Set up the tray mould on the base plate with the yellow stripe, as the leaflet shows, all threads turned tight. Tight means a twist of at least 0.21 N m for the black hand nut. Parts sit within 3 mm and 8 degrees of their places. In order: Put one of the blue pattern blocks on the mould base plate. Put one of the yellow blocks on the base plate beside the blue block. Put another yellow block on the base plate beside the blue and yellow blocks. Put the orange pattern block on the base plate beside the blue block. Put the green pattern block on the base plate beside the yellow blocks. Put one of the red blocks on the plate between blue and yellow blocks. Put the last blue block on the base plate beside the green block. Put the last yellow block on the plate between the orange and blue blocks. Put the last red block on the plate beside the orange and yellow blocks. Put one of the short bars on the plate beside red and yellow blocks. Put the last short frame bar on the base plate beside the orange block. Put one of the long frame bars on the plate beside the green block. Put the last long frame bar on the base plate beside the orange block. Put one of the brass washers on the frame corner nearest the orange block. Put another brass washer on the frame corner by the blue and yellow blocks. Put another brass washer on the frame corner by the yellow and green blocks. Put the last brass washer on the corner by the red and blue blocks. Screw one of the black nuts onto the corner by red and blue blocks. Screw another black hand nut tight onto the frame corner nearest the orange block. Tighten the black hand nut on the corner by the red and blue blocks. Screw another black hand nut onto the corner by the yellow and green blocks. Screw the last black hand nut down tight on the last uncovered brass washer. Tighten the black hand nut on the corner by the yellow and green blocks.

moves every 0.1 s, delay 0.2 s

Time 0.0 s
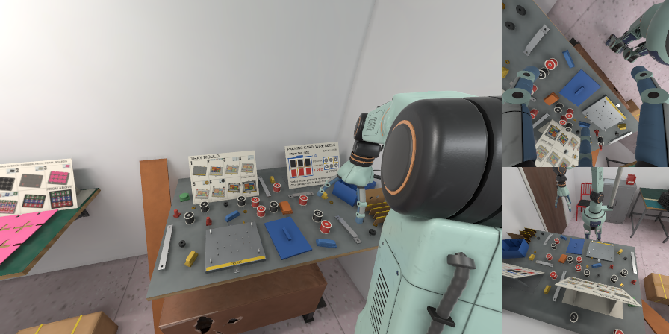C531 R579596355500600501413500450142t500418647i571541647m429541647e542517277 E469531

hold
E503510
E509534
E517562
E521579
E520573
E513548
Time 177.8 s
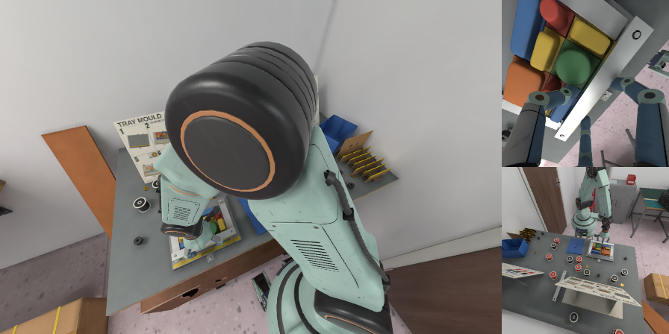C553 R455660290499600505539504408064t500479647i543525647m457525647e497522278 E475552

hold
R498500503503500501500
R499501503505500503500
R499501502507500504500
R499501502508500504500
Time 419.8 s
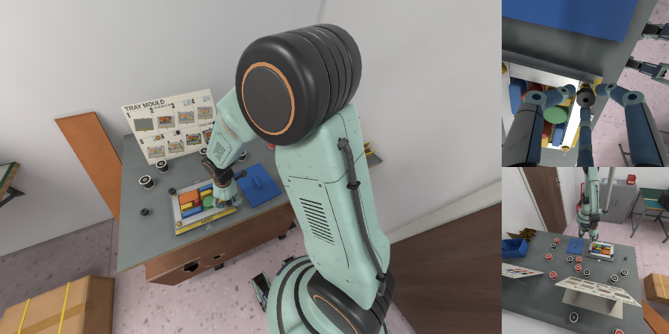C553 R474657328500600500525500403035t500474647i523513647m478513646e510522294 E475552

R500500500500485500500
hold
hold
R500500499t500507500i494497500m505497501
R500500499500501501500t500503499i498499499m501499500
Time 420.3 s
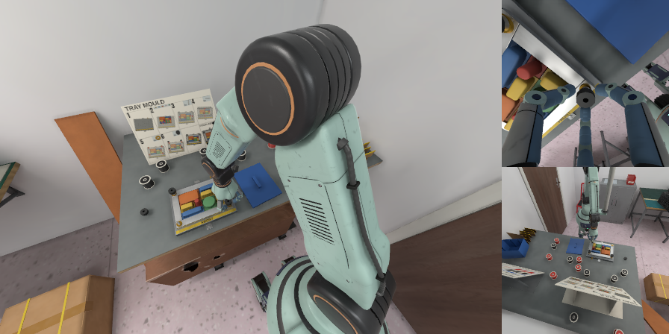C553 R474657328501600500559500419035t500474647i523513647m478513646e510523294 E475552

Rt500506498i492496497m507496497
R501500500500505500500t500501500i495498500m505497500
R500500500500524500500t500499500i501501500
R500500500500545500500t500503499i497499499m502499499
R500500500500554500500t500509496i491495495m508495495
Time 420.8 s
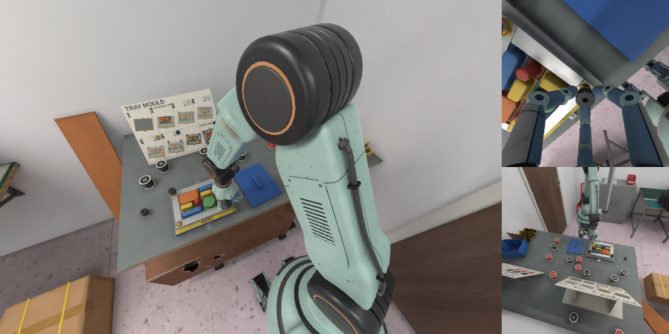C553 R474657327500600500552500415026t500478647i518510647m482510647e510522294 E475552

R500500500500556499500t500513495i486492493m512490492
R500500500500556499500t500512495m512490492
R500499500500554500500
R500499500500556500500m511489493
R500499500500556500500i489493494
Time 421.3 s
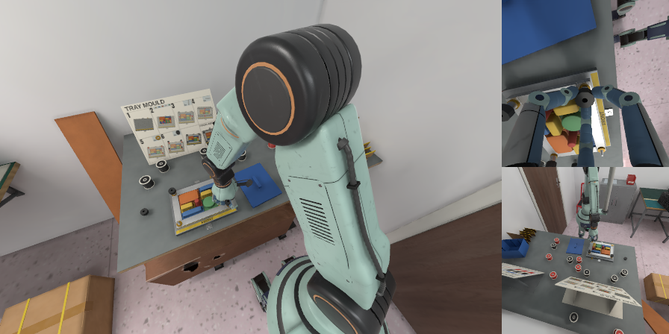C553 R474657327500600500456500410024t500479646i517510645m484511646e510522294 E475552

R500499500500555500500
R501499500500555500500
R501499500500556499500
R501499500500555499500
R501500500500555500500
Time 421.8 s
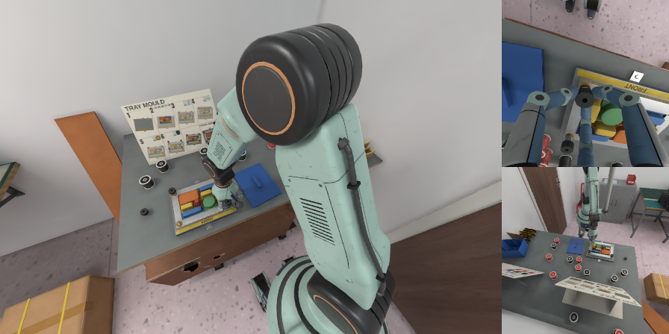C553 R474657327500600500400500494024t500480646i517510645m483511646e510522294 E475552

R501500499500555500500m511488492
R501499499500556500500
R501499499500555500500
R501499499500556500500
R501499499500555499500
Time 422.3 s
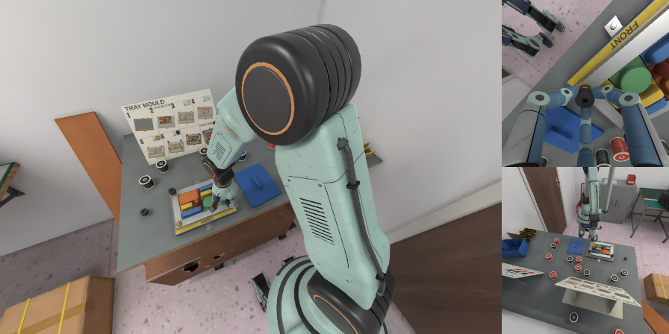C553 R474657327500600500445500584024t500480646i516510645m483511646e510523294 E475552

R501499499500556499500
R500499499500555500500
R500499499500556500500
R500499499500555500500m511487492
R500500499500556499500
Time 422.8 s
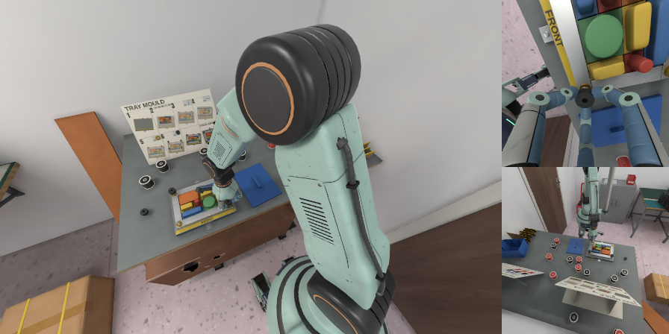C553 R474657328500600500536500593024t500480646i516510645m483511646e510523294 E475552

R500499499500556499500
R500499499500556500500
R500499499501556500500i490493495m511487492
R499499499500555499500
R499499499500552499500
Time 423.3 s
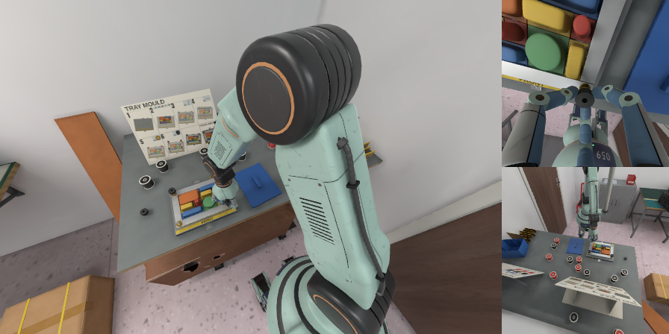C553 R474657328499600500600501506024t500479646i516510645m483510646e510523294 E475552

R499499499500532500500
R499499499500511500500
hold
hold
Rt500508497i493495497m509491495
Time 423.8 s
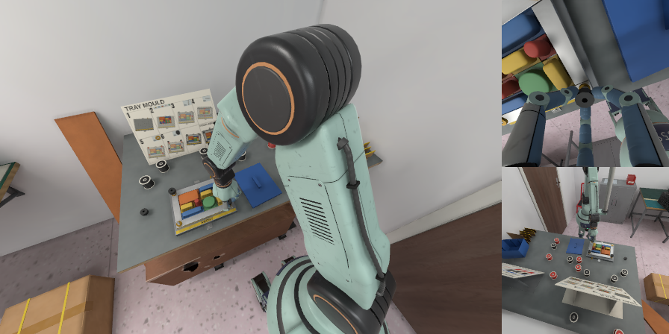C553 R474657327500600500585500448024t500479646i517510645m483510646e510523294 E475552

R499499500500499500500t500503499i498498499m503497498
Rt500499500i501500500m499500500
R499500499500495500500t500497500i503501500m497501500
R500500499500475500500t500497500i502501500
R500500500500454500500
R500500500500445500500
R500500500499442500500
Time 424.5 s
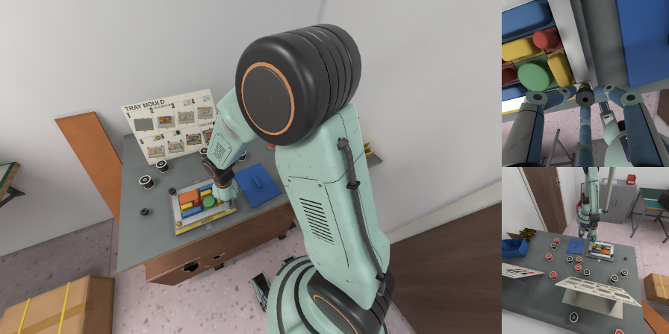C553 R474657327500600500596500471030t500476647i520512646m480512646e510523294 E475552

R500500500499443501500
R499500500500443501500
R500500500500441500500
R500500500500441500500i501500500m499501500
R500500500500441500500t500499500
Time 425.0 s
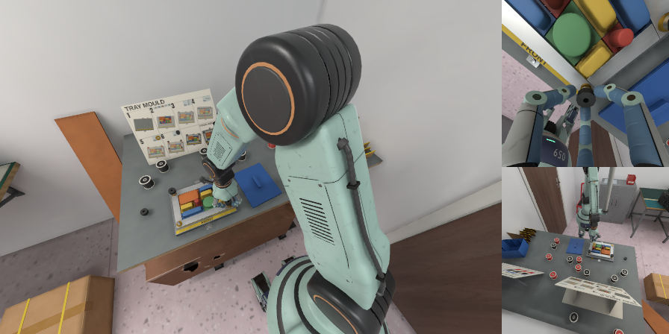C553 R474657327500600500577500563031t500476647i520512646m480512646e510523294 E475552

R500500500500443500500
R499500500499443500500i501501500m499500500
R499499500499441500500i501501500
R500500500500442500500
R500500500500443500500
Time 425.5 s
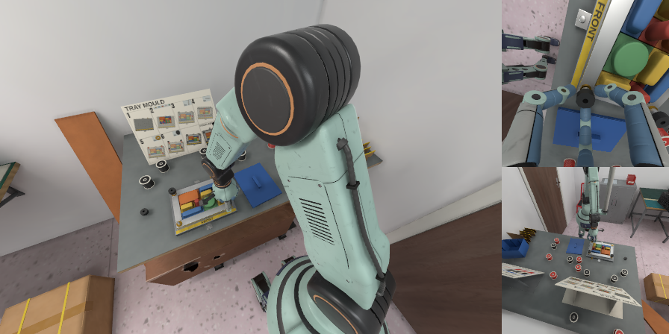C553 R474657327500600500467500594034t500475647i521512646m479512646e509523294 E475552

R500500500499441500500i501500500
R500500500499442500500
R500500500500443500500
R500500500500442500500
R500500500500443500500
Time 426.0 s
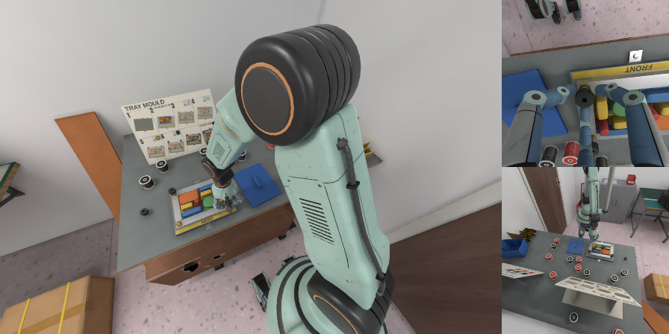C553 R474657327500600500401500513034t500475647i522513646m479512646e509523294 E475552

R500500500500443500500
R500500500499443500500
R500500500499442500500
R500500500500442500500
R500500500500443501500
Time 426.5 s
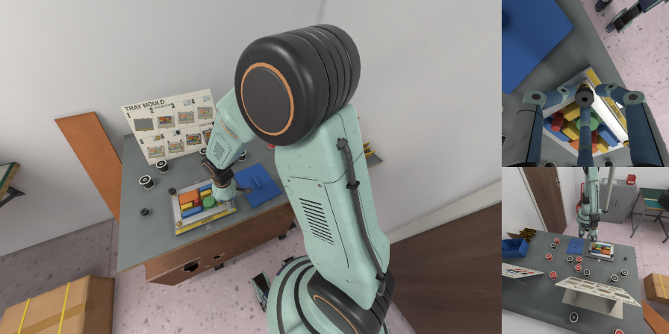C553 R474657327500600500443500418035t500475647i522513646m479512646e509523294 E475552

R500500500500441501500
R500500500500444500500
R500500500500457500500
R500500500500472500500
R501500500500486500500
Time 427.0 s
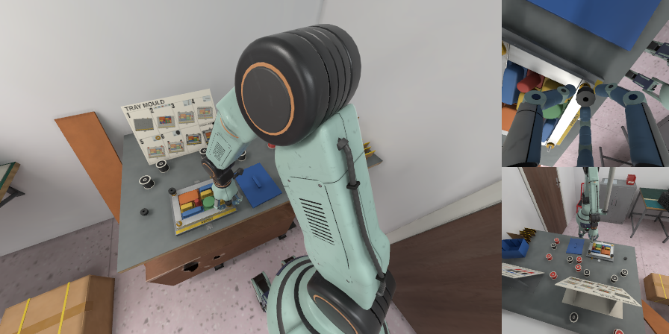C553 R474657327500600500543500410035t500475647i522513646m479512646e509523294 E475552

hold
R500500500
hold
Rt500506500i496498500m504498500
Rt500505500i497498500m503499500
R501500500t500504498i495497498m505497498
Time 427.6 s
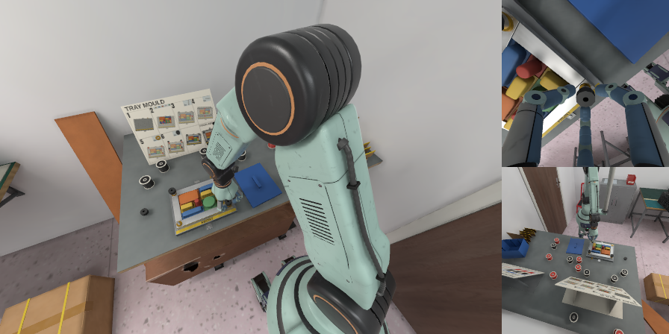C553 R474657327500600500559500419034t500475647i522513646m479512646e510522294 E475552

R501500500500501500500t500507497i490494496m510494496
R500500500500505500500t500511495i486492493m513492493
R500500500500524500500i488493494m512493494
R500500500500544500500
R500500500500554500500
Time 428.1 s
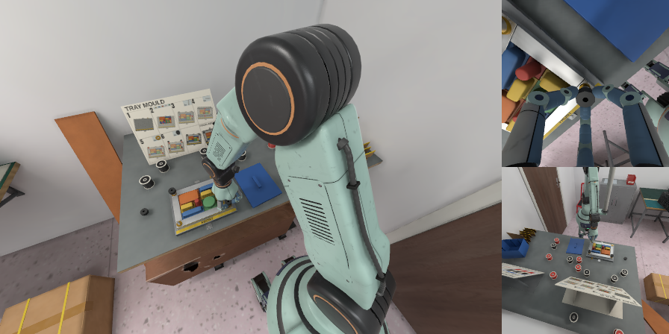C553 R474657327500600500553500415024t500479646i518510645m484510645e510523294 E475552

R501500500500555499500m510493495
R501500500500556499500
R500500499500556500500
R501500499500556500500
R501500499500554499500
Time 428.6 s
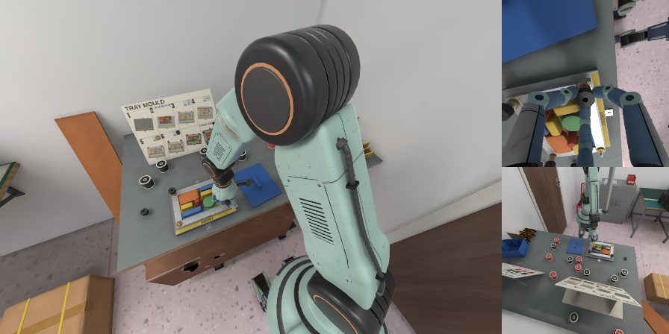C553 R474657327500600500456500410024t500479646i518510645m483509645e510523294 E475552

R500500499500556499500
R501500499500555500500
R501500499500556500500i490492495m512494494
R500500499500556500500
R500500499500556499500
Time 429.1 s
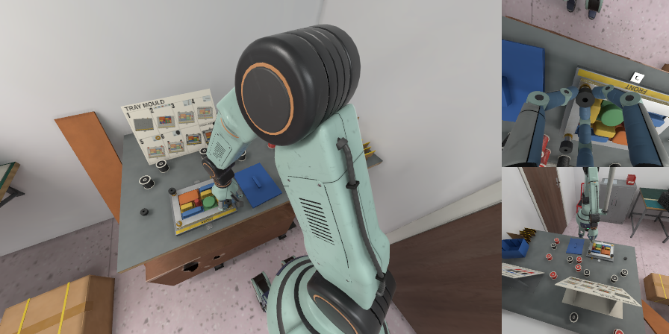C553 R474657327500600500400500493024t500479646i517510645m483509645e510523294 E475552

R500500499500555499500
R500500498500555500500
R500500498500556500500
R500500499500554500500
R499500499500556500500
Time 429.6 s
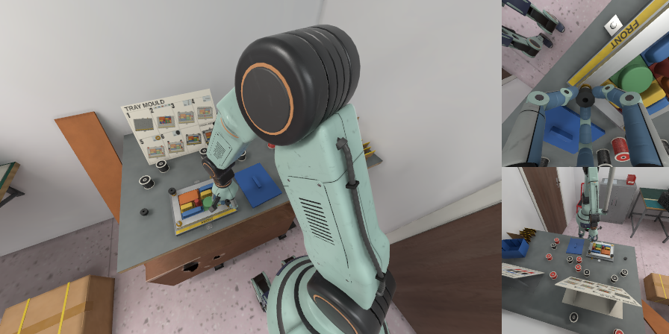C553 R474657327500600500445500583024t500480646i518510645m483510645e509523294 E475552

R499500499500555500500
R499500499500555499500m511492494
R499500499501555499500
R499500499501555500500
R499500499500556500500
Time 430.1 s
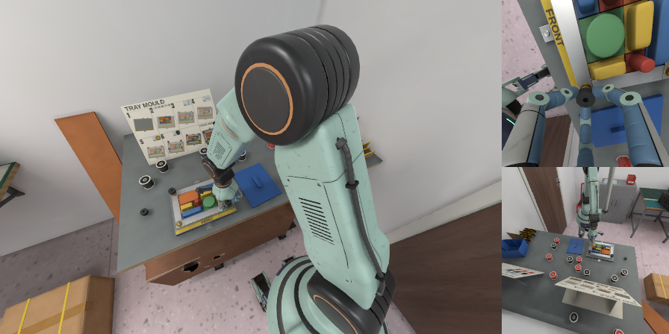C553 R474657327500600500545500589024t500480646i518510645m484510645e509523294 E475552

R499500500500556500500
R499500500500555500500
R499500500501555500500
R500500500501555499500
R500500500500552500500
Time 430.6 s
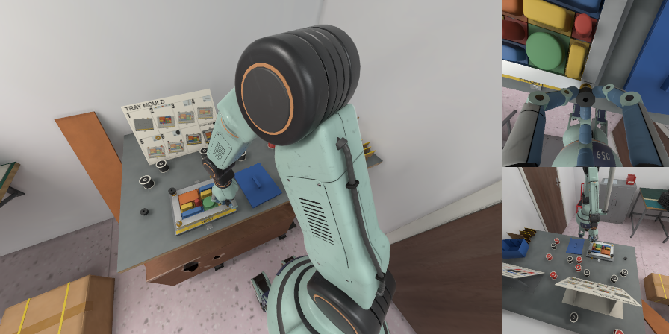C553 R474657327500600500600500506024t500480646i518510645m484510645e509523294 E475552

R500500500500532500500
R500500500500512500500
hold
Ri489491494m510492494
Rt500507497i492493496m507494496
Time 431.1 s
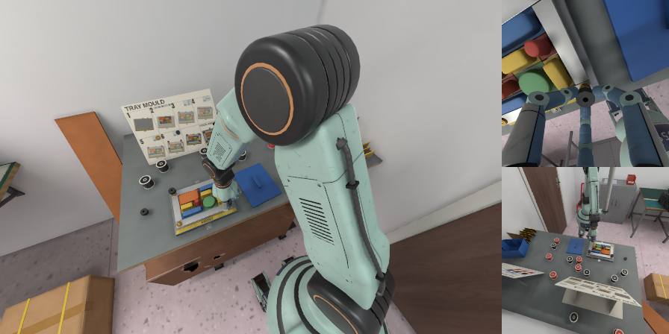C553 R474658327500600500586500448024t500479646i518510645m484509645e509523294 E475552

Rt500503499i497498499m503498499
Rt500499500i501501500m499501500
R500500500500499500500t500498500i502502500m498502500
R500500500500495500500
R500500500500476500500
R500500500500455500500
R500500500499445500500t500499500m499500500
R500500500499442500500
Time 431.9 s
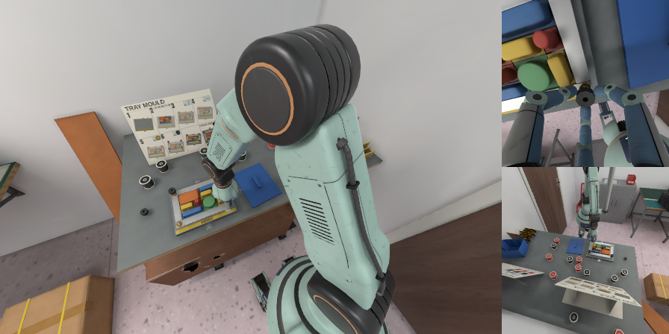C553 R474657327500600500596500472029t500477646i520512646m482511645e509523294 E475552

R500500501500443500500t500499500i501500500m498501500
R500500500500441501500
R500500500499442501500m499501500
R500500500499442500500t500499500i501501500m499501501
R500500500500441500500m498501501
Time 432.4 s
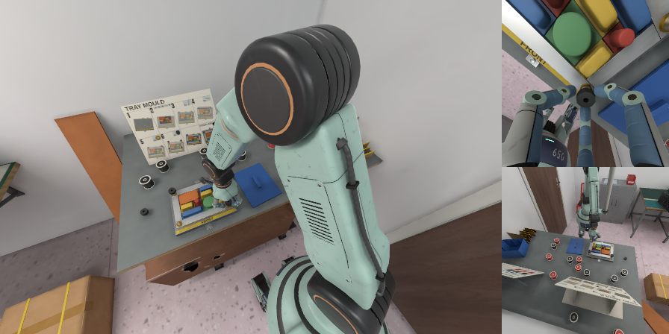C553 R474657327500600500569500572032t500476646i521512646m480512645e509523294 E475552

R500500500500442500500i501501501
R501500500499442500500m499500501
R500500500499443500500
R500500500500443501500
R500500500500442501500
